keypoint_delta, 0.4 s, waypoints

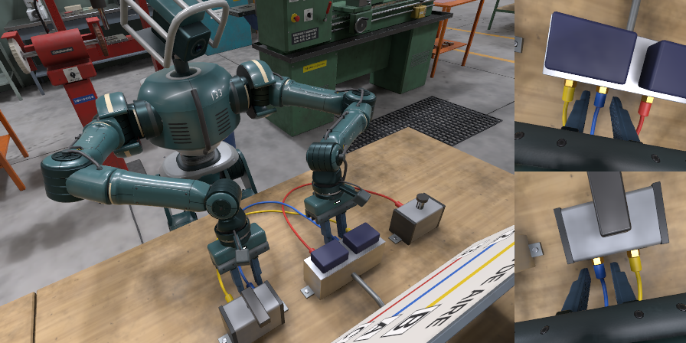R -70 580 387, 13 97 -23, -87 0 -49, 30. L 132 581 500, 12 97 -22, -87 -1 -48, 30. Base. Camera 632, -6 59 80, 100 9 0

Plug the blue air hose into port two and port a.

R490464514505501503497501498 L493464515496500498504500502 B500500500
